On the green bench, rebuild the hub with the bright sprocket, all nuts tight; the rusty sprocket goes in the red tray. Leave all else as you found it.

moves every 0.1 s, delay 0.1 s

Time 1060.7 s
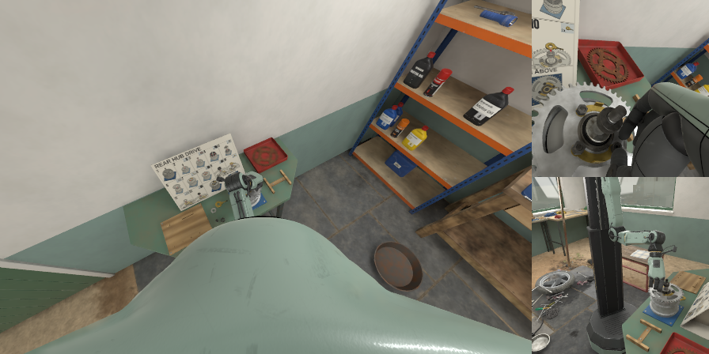C558 R484711361497600492539509592006t522539629i524574631m508552588r486548579e500663253 E497558

hold
hold
R500500500500500500500
hold
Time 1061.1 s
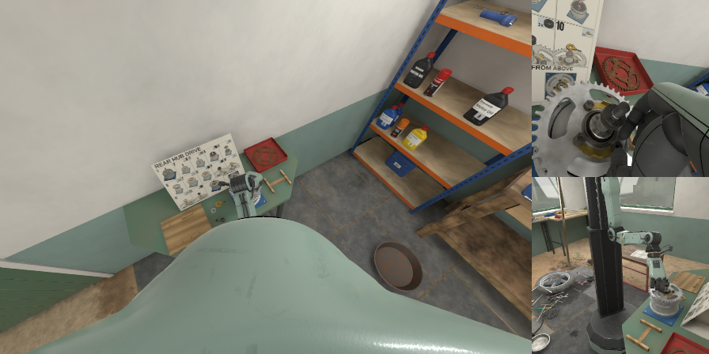C558 R484711361498600492533508594005t522539629i524574631m508552589r486548580e501664253 E497558

hold
Rt500503499i500496499
R500501500500501500500t501505499i501494499
R500501500500502500500
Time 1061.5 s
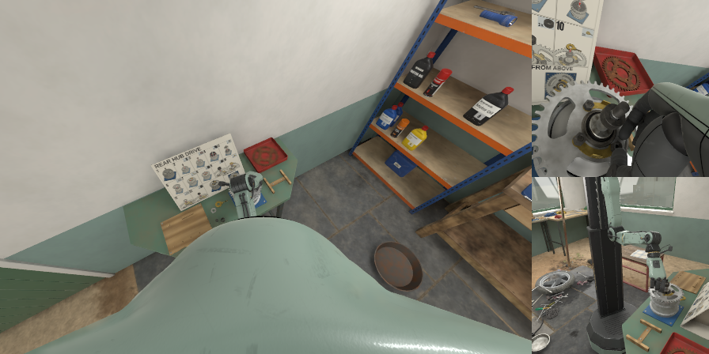C558 R484711361498600492533508594003t522540629i524572631m508552589r486548580e501664253 E497558

R500500500500503500500t500499500i500495500
R500499500500507500500i500496501
R500500500500514500500t500502499i500498499m500500499r500500499
R500501498500523500500t501506497i501496496m500500496r500500497
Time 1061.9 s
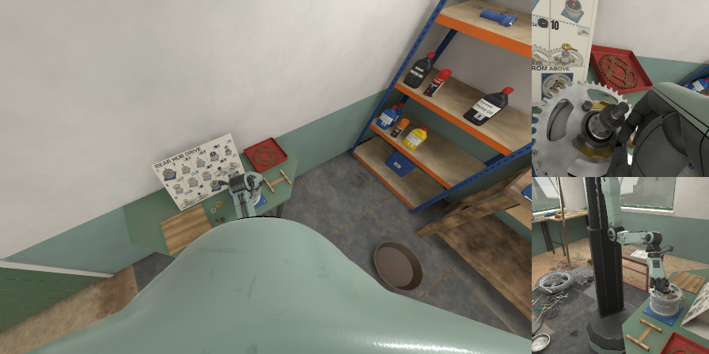C558 R484711361497600493541508591001t522540629i524567632m508552589r486548580e500663254 E497558

R500501498500530500500t502509496i502493495r500500496
R499500498499534500500m500500496
R499500499499537500500t501509496i501491496m500500496r500500497
R499500499500540500500m500500496r500500497
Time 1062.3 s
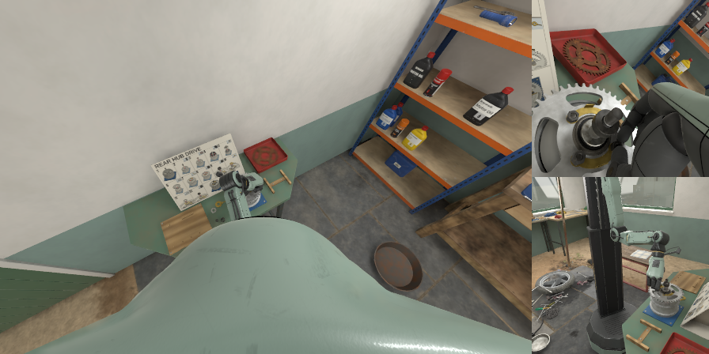C558 R484711360493600495578509562000t522541629i525568631m508553585r486548576e496662262 E497558

R498500499500541500500t501510496m500500496r500500497
R498500499499540500500m500500496r500501497
R499500500499527500500
R499500501499511500500m500500497r500501497
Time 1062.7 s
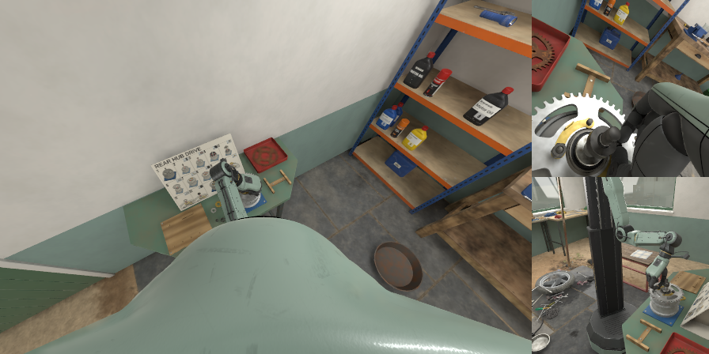C558 R484711360491600500599509508000t522541629i524568631m508553579r486549572e491659274 E497558

R500500501
Rm500501498r500501497
Rt501508496i501493496
R500499501t501503498i501497498r500501500
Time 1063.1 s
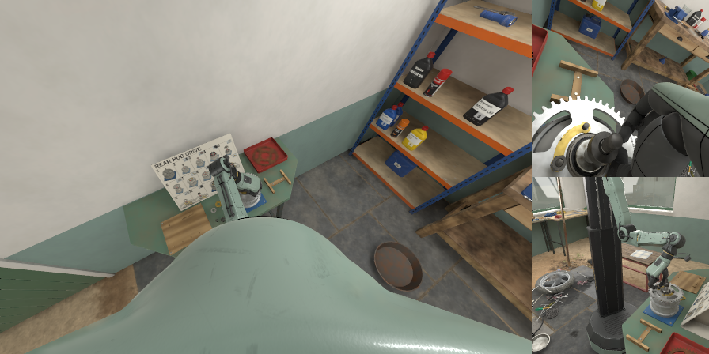C558 R484711360491600500600509503001t522541629i524568631m508553577r486550568e490658275 E497558

R500498501500499500500t500499500i500501500m500499501r500499502
R501497501500485500500
R501497502500468500500t500499500
R501498500500461500500t500497500i499504500m500500503r500499503
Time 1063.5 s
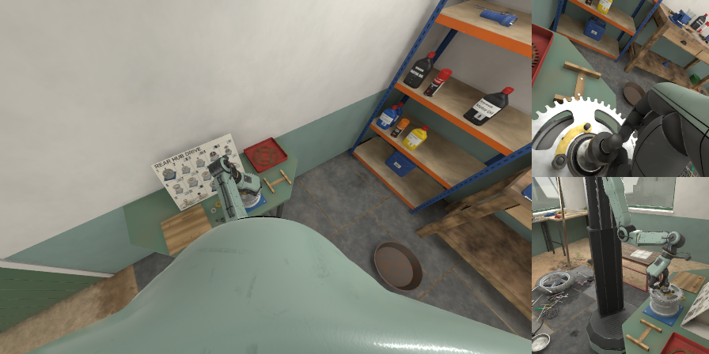C558 R484710360492600498598509519001t522540629i524569631m508553577r486550570e492660269 E497558

R501499500500460500500i499505500m500500507r500499506
R501501501500461500500t501499500m500500507r500499507
R501502502501463500500t501501500m500500507r500500506
R500503502501465501500m500500503
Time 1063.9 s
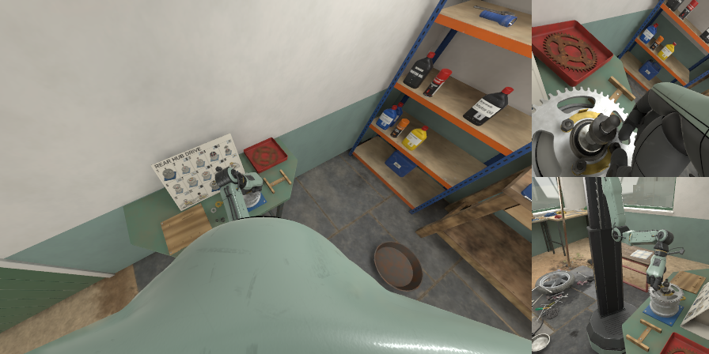C558 R484710361494600493570509571006t522538629i524573631m508552584r486548577e498663258 E497558

R500503501501466501500i500500499m500500503r500500502
R500502500501473500500m500500503
R500501500501487500500
R500501500
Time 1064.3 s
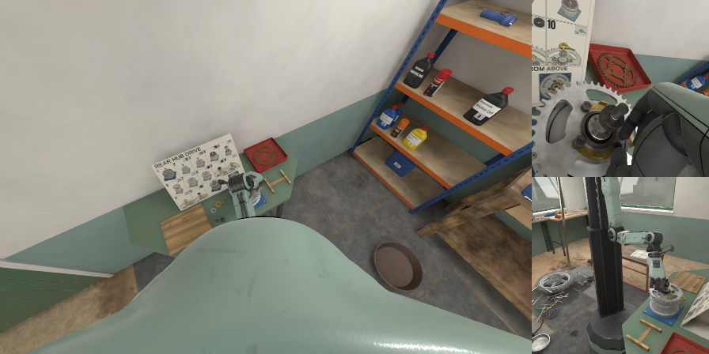C558 R484711361498600492533508594005t523539629i524574630m508552589r487548579e500664253 E497558

R500501500
R500500500500500500500
hold
Rt500503499i501497500
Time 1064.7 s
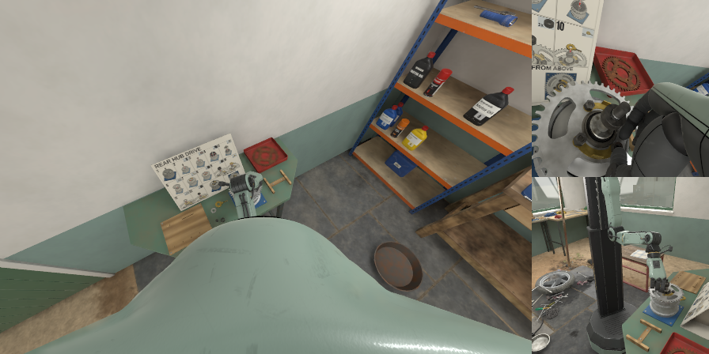C558 R484711361497600492533508594005t523539629i524574630m508552589r487548579e501664253 E497558

R500500499500501500500t500505499i501495500
Rt500500499
R500500500500502500500t500499500i500495500
R500500501500505500500i500495500
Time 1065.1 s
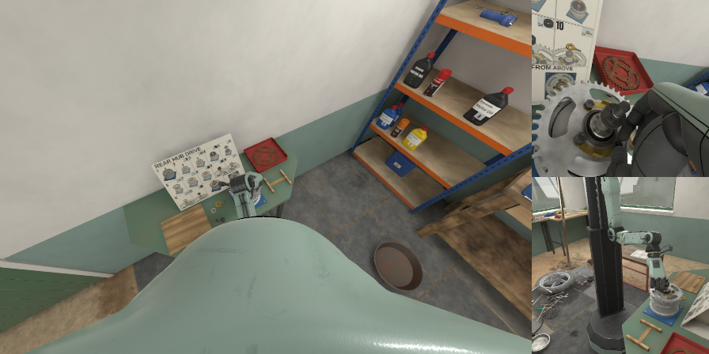C558 R484711361497600492534508594001t522541629i525569630m508552589r487548579e501664253 E497558

R500500500500509500500i500498500
R500501499499517500500t500503499i500499499
R500501498499526500500t500506497i501496497m500500497r500501497
R500500498500532500500t501509496i502493495m500500496r500500496
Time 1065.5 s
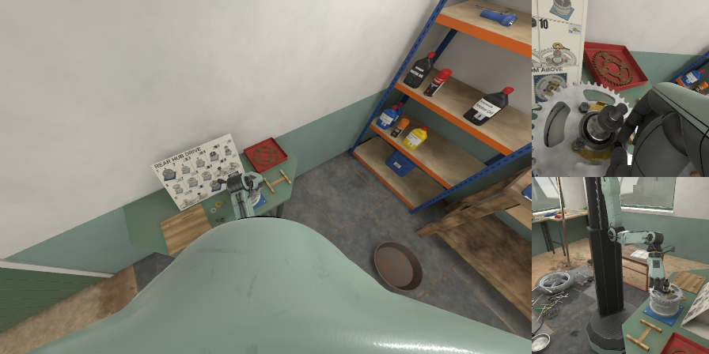C558 R484711361495600492552509585001t522540629i524568631m508552589r486548579e499663256 E497558

R499500498500536500500
R499500498500538500500t501510496i502491495m500500496r500500497
R499500499500540500500m500500496r500500497
R498500499499541500500m500500496r500500497
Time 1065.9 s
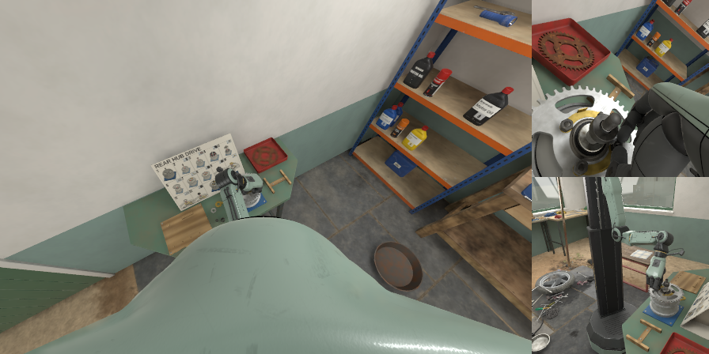C558 R484711360492600497589509544000t523541629i526568631m508552584r486549574e494661266 E497558

R498500500499536500500m500500496r500501497
R499500501499521500500m500500496r500501497
hold
R500500501499500500500m500501497r500501497
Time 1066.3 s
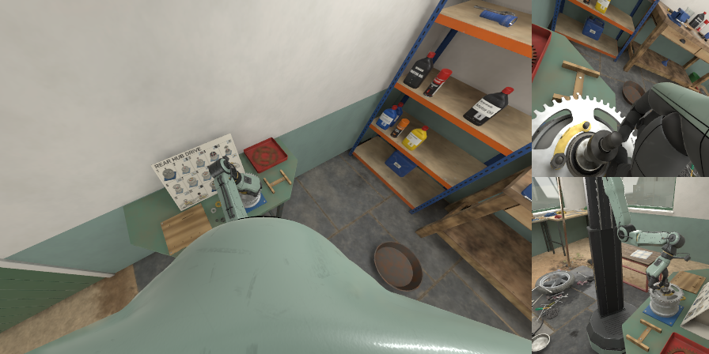C558 R484711359491600500600509503000t523541629i526568631m508552579r486550571e490658274 E497558

hold
R500499501t500506497i500494497r500500499
R500498501t500501499i500498499m500499501r500499501
R501497501500495500500t500499500i500501500m500499502r500499502
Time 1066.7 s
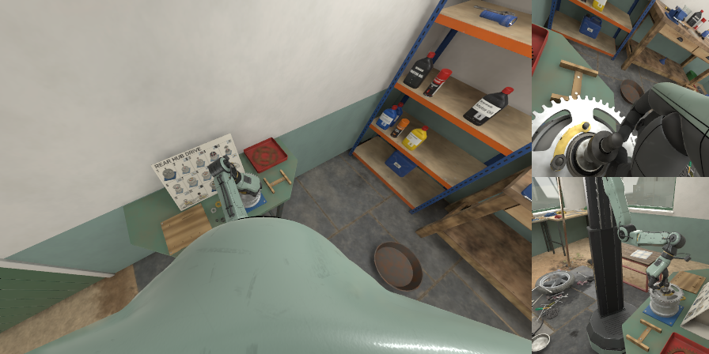C558 R484711359492600500600508503001t522541629i525568631m508553576r486550568e490658275 E497558

R501496502500479500500
R501498501500465500500t500499500i500502500
R501499500500460500500t500497500i499505500m500500506r500499505
R501500500500460500500t500499500m500500507r500499507
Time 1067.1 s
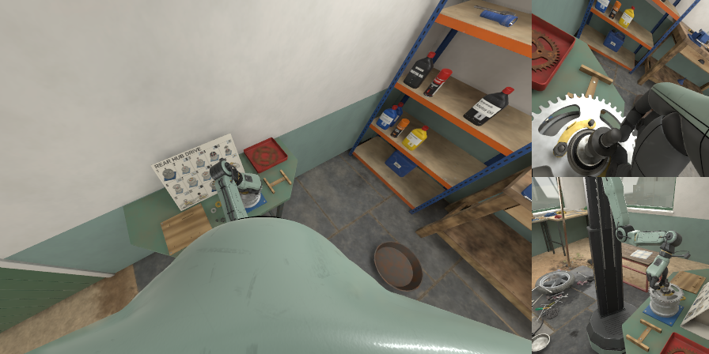C558 R484710360492600496592509539002t522540629i525569631m508552578r486549570e494661266 E497558

R501502501501461500500i499503500m500500508r500499507
R501503502501463501500m500500506
R500503501500466501500r500500503
R500503501501468500500
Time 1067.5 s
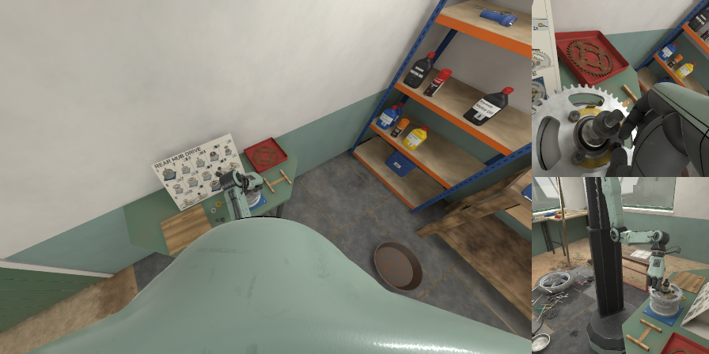C558 R484711361495600492556509583005t522539629i524573631m508552588r487548578e499663256 E497558

R500502500501478500500
hold
R500500500
hold
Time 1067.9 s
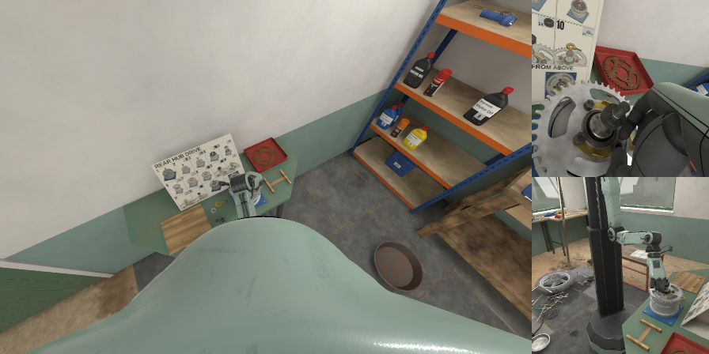C558 R484711361498600492533509594005t522539629i524573631m508552589r487548580e501664253 E497558

Rt500501500i500499500
Rt500505500i500495500
hold
R500500500500501500500t500500499i500495500
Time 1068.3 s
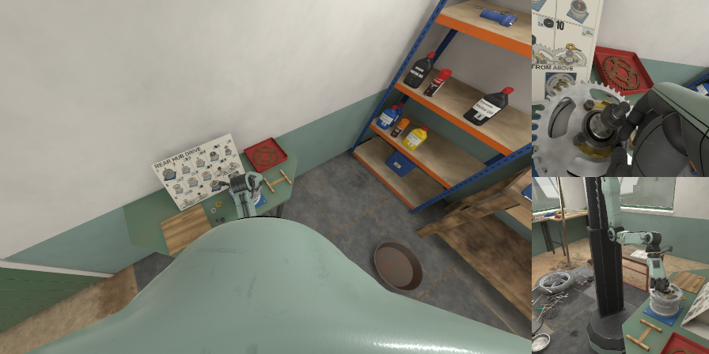C558 R484711361497600492533509594001t522541630i524570631m508552589r487548580e501664253 E497558

R500500500500503500500t500499499i501495500
R501500500500507500500t500501499i500499499
R501500500500512500500t501505498i501497497m500500499r500500499
R500501499500521500500t501509497i501494496m500500496r500500496
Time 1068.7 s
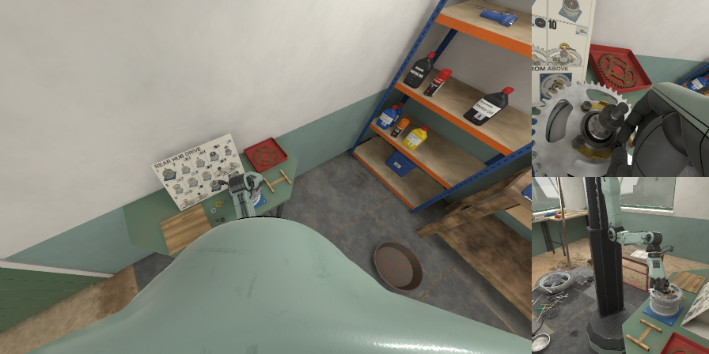C558 R485711361496600492543509590000t522540629i525567630m508552589r487548579e500663254 E497558

R499500498500529500500t501510495i501493496
R499500499500534500500m500500496r500500496
R498501499499537500500i502492496m500500496r500500497
R498500499499539500500t502510495m500500496r500500497
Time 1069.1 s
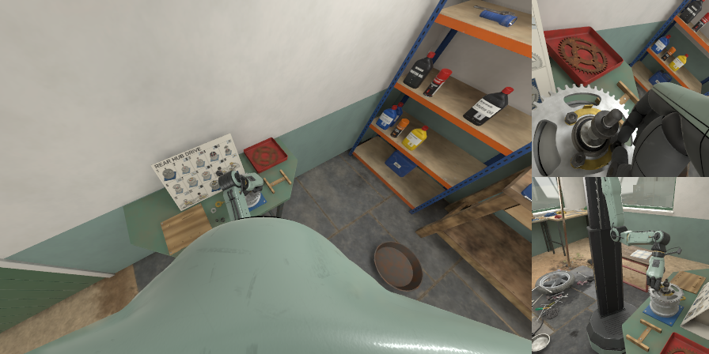C558 R484711360493600495581509558000t522541629i525568630m508552583r487548574e496662262 E497558

R498500499499541500500m500500496r500501497
R498500500500541500500
R498500501500531499500m500500496r500501497
R499500501499514499500
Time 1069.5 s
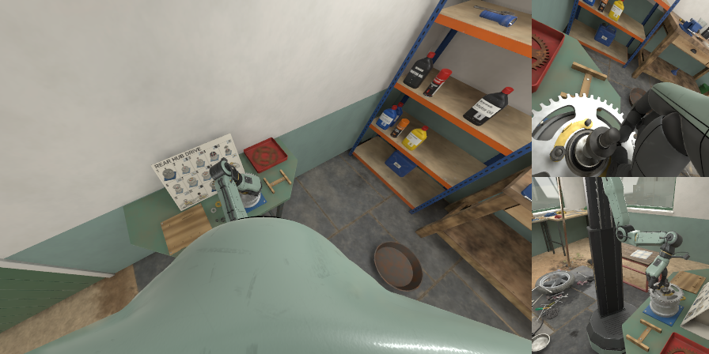C558 R484711359492600500599508506000t522541629i525568630m508552579r486549571e491659274 E497558

Rm500501497r500501497
hold
Rm500502499r500501498
R500499502t501505498i500496498m500501500r500501500
R500498502t500499500i500499500m500499501r500499501
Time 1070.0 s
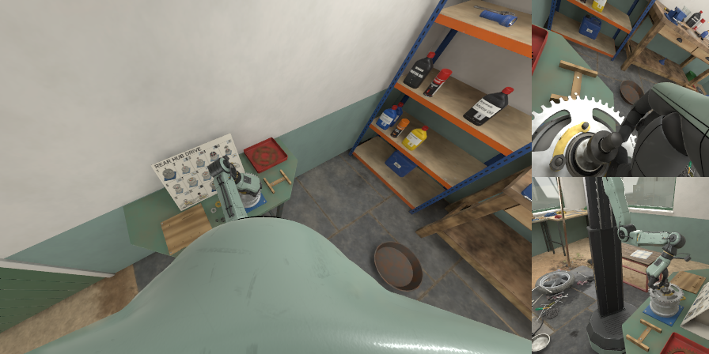C558 R484711359492600500600508503001t522541629i525568631m508554576r486551568e490658275 E497558

R501497502500489501500i500501500
R501497502500472501500r500499501
R501498501500462500500t500498500i500504500m500499503r500500503
R501499501500460500500t500498500i499505500m500499507r500499506
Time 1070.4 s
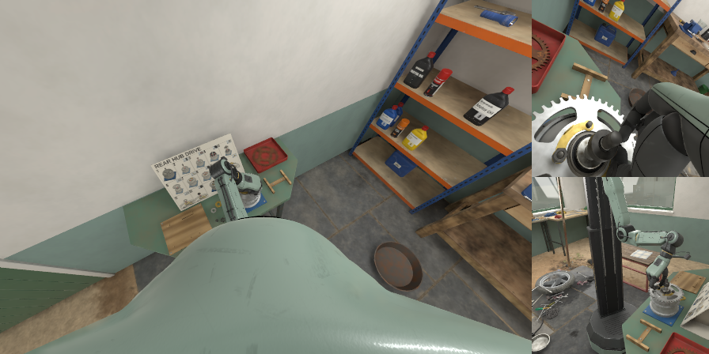C558 R484710360492600497595509530001t522540629i525569631m508553577r486549569e494661267 E497558

R501500501500460500500t500499500m500500507r500499507
R500502501501462500500m500500508r500499506
R500503501501465501500m499501506r500500504
R500503501501466501500r500500503
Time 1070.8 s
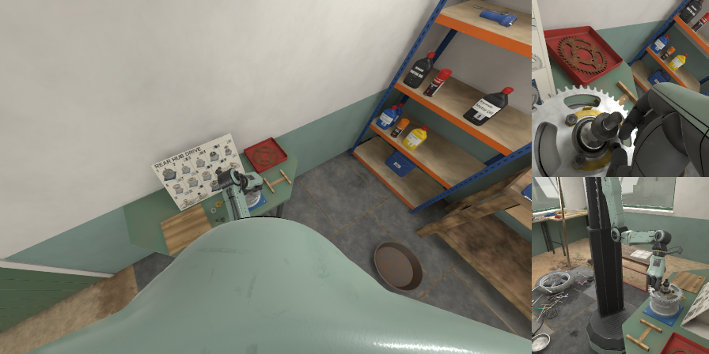C558 R484711360495600493562509578005t522539629i524573631m508552587r487548577e499663256 E497558

R500503501501471500500
R501502501501484500500m500500501
hold
R500500500
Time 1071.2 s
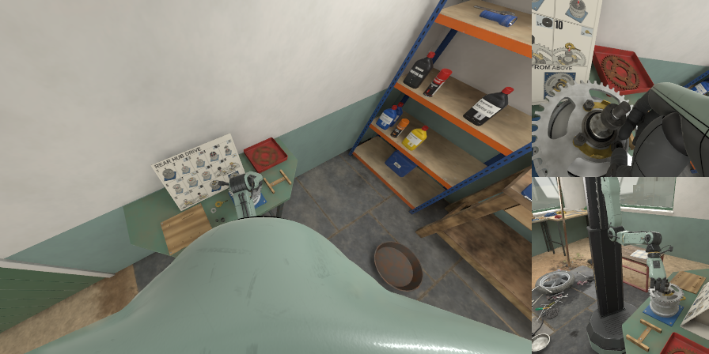C558 R484711361498600492533508594005t522539629i524574631m508552589r487548579e501664253 E497558

R499500499500500500500
Rt500503500i500497500
R500500500500501500500t500505500i500495500
Ri500495500
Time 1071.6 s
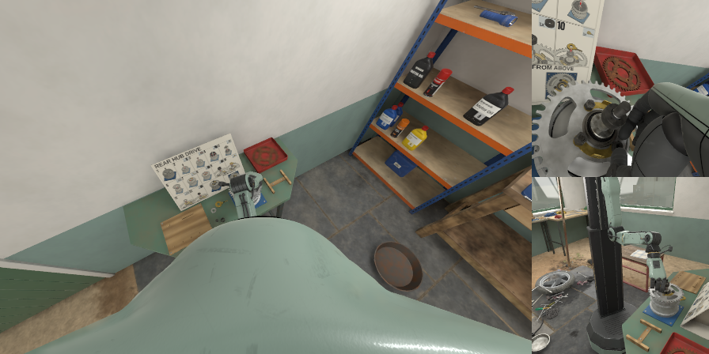C558 R484711361497600492533508594003t522540629i524572631m508552589r487548579e501664253 E497558

R500500500500502500500t500499500i500495500
R500500500500504500500i501495500
R501500500500508500500t500501499i500499499
R500500499500515500500t501505497i501496497m500500498r500500499
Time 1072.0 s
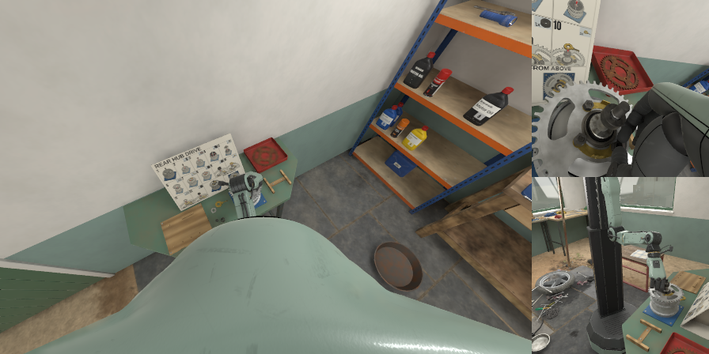C558 R484711361497600492537508592001t522540629i525567632m508552589r487548579e500663253 E497558

R500500498500525500500t501509496i501494496m500500496r500500496
R499500498500531500500t502510495i502492495
R499500499499535500500m500500496r500500496
R499500499499538500500i501491495m500500496r500500497
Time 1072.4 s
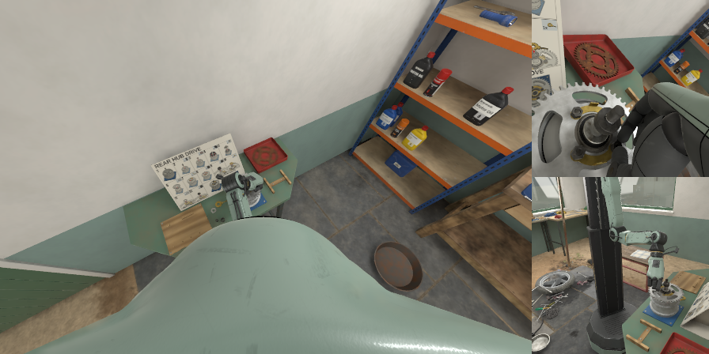C558 R484711360494600494570508571000t522541629i525568631m508552586r487548576e497663260 E497558

R499500499500540500500m500500496r500500497
R498500500500541500500m500500496r500501497
R498500500499539500500
R499500500499524500500i502491496m500500496r500501497
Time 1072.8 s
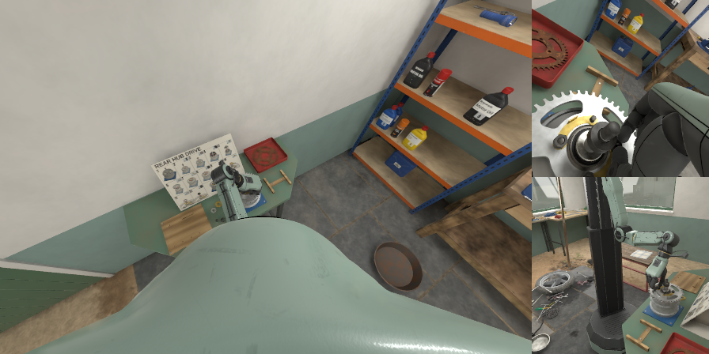C558 R484711360491600500598509517000t522541629i524568631m508552580r487549572e491659273 E497558

hold
Rm500501497r500501497
hold
Rt501508497i501493497r500501499
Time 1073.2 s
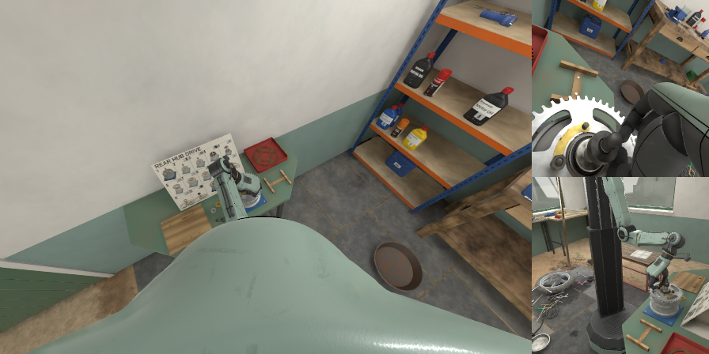C558 R484711360492600500600508503000t522541629i525568631m508553576r486550568e490658275 E497558

R500499502t500503499i500498499m500500501r500500501
R500498502500497500500t500499500i500501500m500499501r500499501
R500497502500482500500r500499501
R501497501500467500500t500498500i500501500
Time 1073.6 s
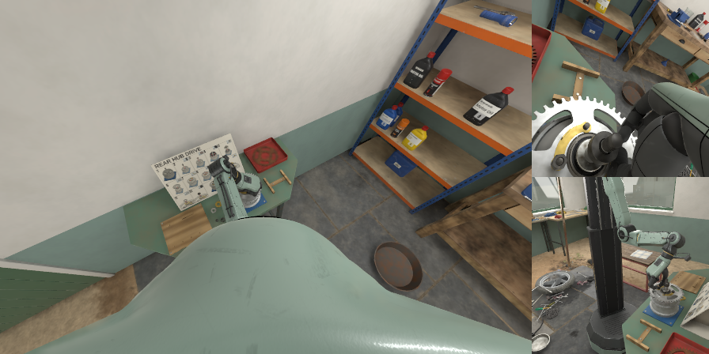C558 R484711360492600499598508515001t522540629i525568631m508553577r487550569e491659272 E497558

R502499500500461500500t500498500i499503500m500500502r500500502
R502500501500460500500t500498500i499505500m500499507r500499506
R501501501500461500500t500499499m500500507r500499507
R500502501500463500500t500500499m500500508r500499507
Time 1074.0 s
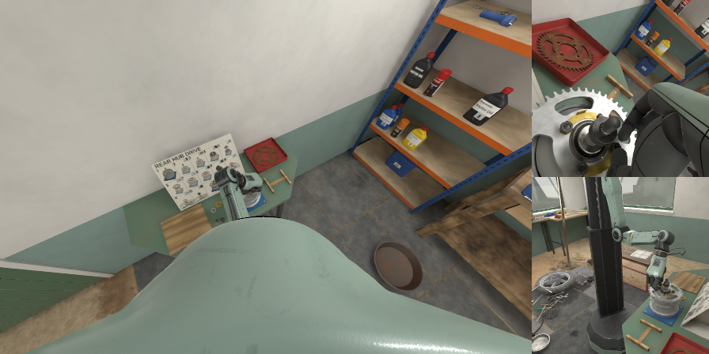C558 R484710361494600493573509568005t522538629i524573631m508552583r487549574e497662260 E497558

R500503501501465501500m500501506
R500503501501466501500m500500503r500500503
R501501501501476500500m500500502
R501500500501490500500
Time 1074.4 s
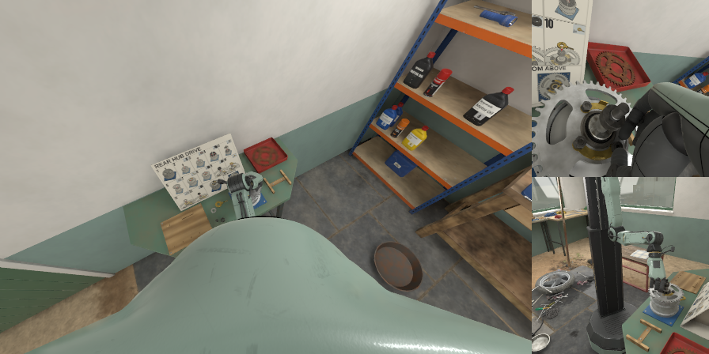C558 R484711361498600492534509593005t522539628i524574631m508552588r487548579e500663254 E497558

R500501500
hold
Ri500499499
Rt500503500i500495499
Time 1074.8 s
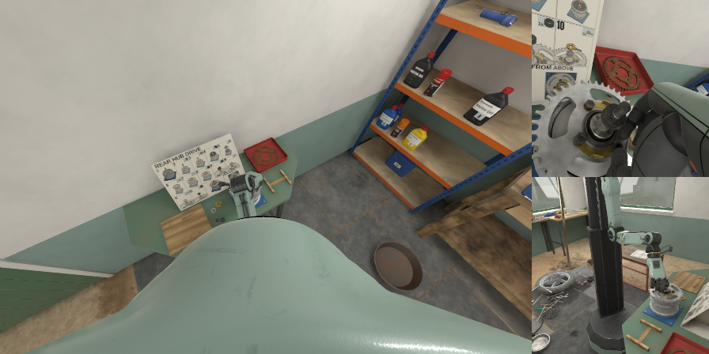C558 R484712361498600492533508594005t522539628i524573631m508552589r487548579e501664253 E497558

Rt500505501i500495500
R500500500500501500500i500495500
R500500500500502500500t501499500i501495500
R500500500500506500500i501495500
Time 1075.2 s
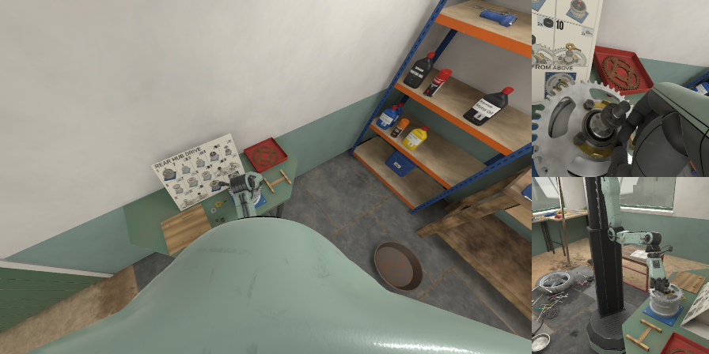C558 R484711361497600492534508594000t522541630i524568631m508552589r487548579e501664253 E497558

R500500500500511500500t501502498i501498499
R500501499500519500500t501507497i501496497m500500497r500500498
R499501498500528500500t501511495i501494495m500500496r500500496
R499500498499533500500i501492496
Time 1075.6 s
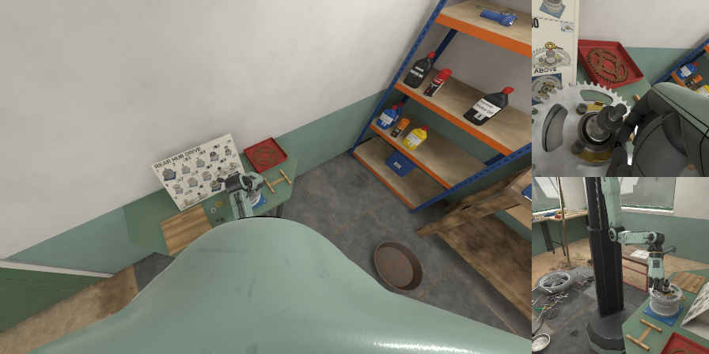C558 R484711361495600494559508580000t522541629i525568631m508552587r487548577e499663256 E497558

R499500499499536500500i501491495m500500496r500500496
R499500499500539500500t501510496m500500496r500500497
R499500499500541500500m500500496r500500497
R499500499499542500500m500500496r500501497
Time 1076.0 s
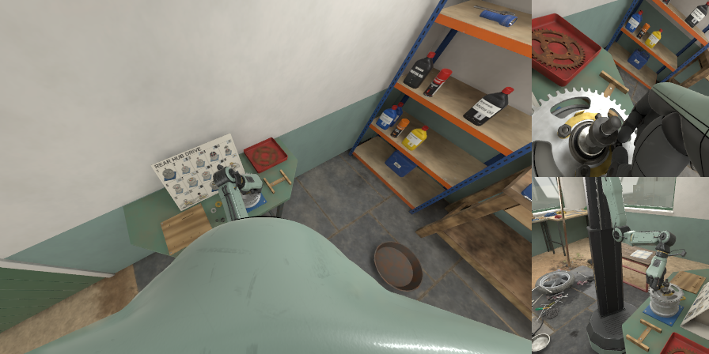C558 R484711360492600498594509534000t522541629i524568631m508552582r487548573e493661267 E497558

R499500499499534500500
R499500500499517499500m500500496r500501497
hold
Rm500501498r500501497
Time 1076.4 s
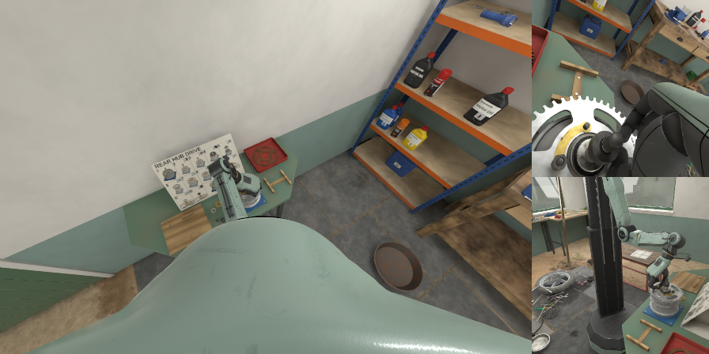C558 R484711359492600500600508503000t521541629i524568631m508552577r487550569e490658275 E497558

hold
Rt501506497i501494497r500501500
R500498500t500501500i500499500m500499500r500499501
R500497501500493501500t500499500i500501500
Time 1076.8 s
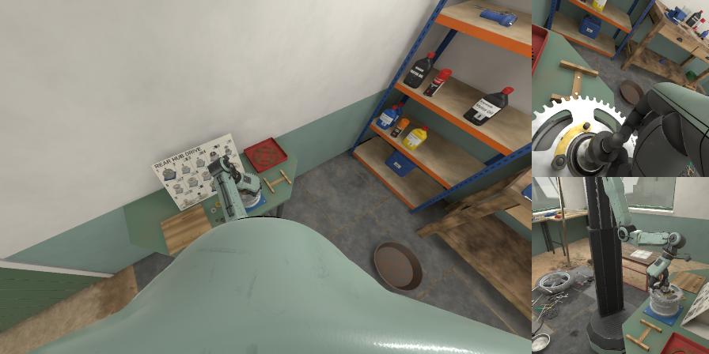C558 R484711359492600500600508503000t522541629i524568631m508553576r487550568e490658275 E497558

R501497501500477501500r500499501
R502498501500464500500t500498500i500501500
R502499500500460500500t500497500i499505500m500500504r500500503
R501500501500460500500m500500507r500499506
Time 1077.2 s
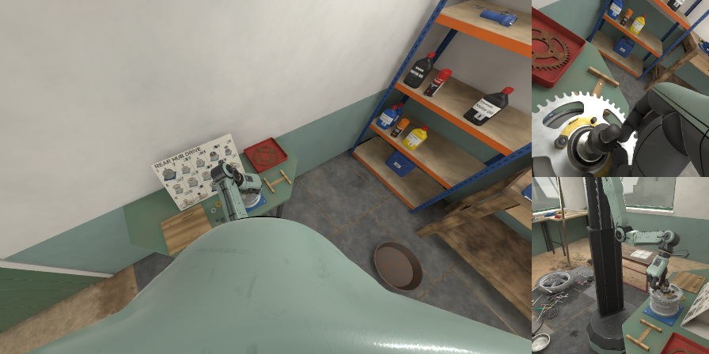C558 R484710360492600495587509548003t521539629i524570631m508552577r487549570e495661265 E497558

R500501501501462500500t501500499m500500507r500499507
R500502502501464500500i500501499m500500508r500499506
R500503501501466500500r500500504
R500503501501468501500m500500503r500500503
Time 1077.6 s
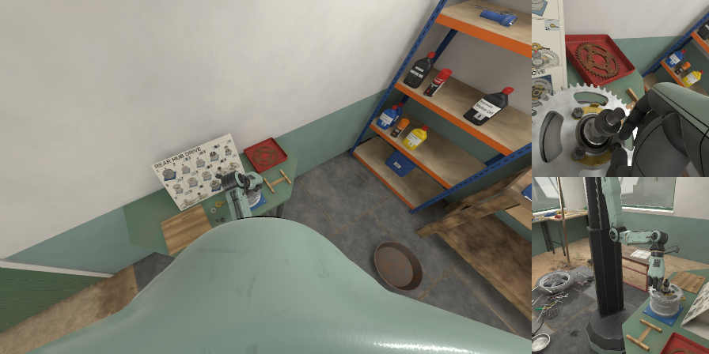C558 R484711361496600492549509587005t522539628i524574630m508552587r487548578e500663255 E497558

R501502500501480501500m500501502
R501501500501493500500
hold
hold
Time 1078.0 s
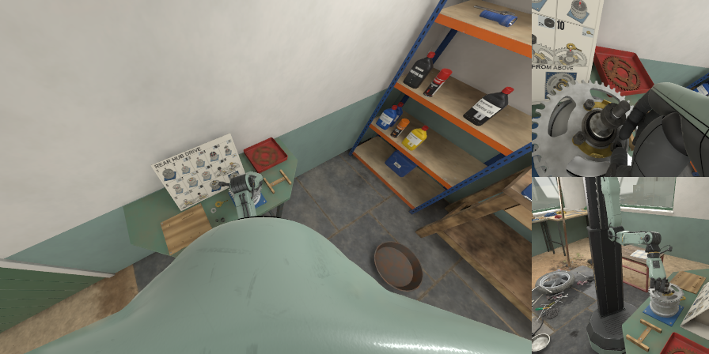C558 R484712361498600492532508594005t522539628i524574630m508552589r487548580e501664253 E497558

Ri500499500
R500500500500501500500t500504500i501495500
R500500500500502500500
R500500500500503500500t500499500i501495500
